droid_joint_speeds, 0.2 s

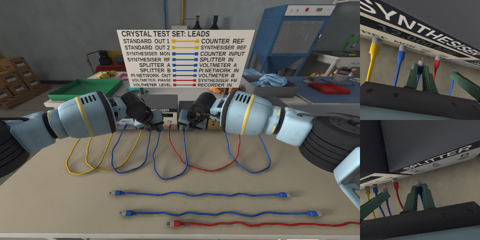R joints 122 17 -95 73 -102 56 -116, 687 -21 48, 42 30 -86, 0 -94 -33, 13. L joints 121 27 -94 78 80 -56 58, 688 97 48, 42 -30 -86, -1 -95 32, 13. Torso joints 329. Base. Head 0 37. Camera 226 0 444, 80 0 -60, 0 -100 0

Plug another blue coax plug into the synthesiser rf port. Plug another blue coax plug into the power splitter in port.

[-0.03, -0.07, 0.03, -0.23, 0.08, -0.01, -0.19, 1.00, -0.03, -0.09, 0.04, -0.24, 0.07, 0.00, -0.18, 1.00, 0.000, 0.000, 0.000, 0.00, 0.00, 0.00]
